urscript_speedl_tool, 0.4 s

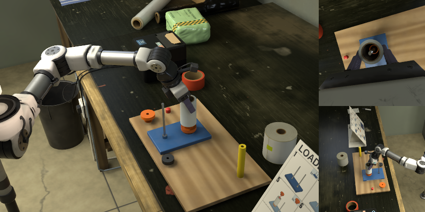R 50 843 1201, 39 91 17, 37 1 -93, 57. Camera 995, -3 57 82, 100 6 0

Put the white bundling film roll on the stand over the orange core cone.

speedl(in_tool([-0.017, 0.002, 0.032, 0.00, 0.00, 0.00]), a=5)
rq_move(93)
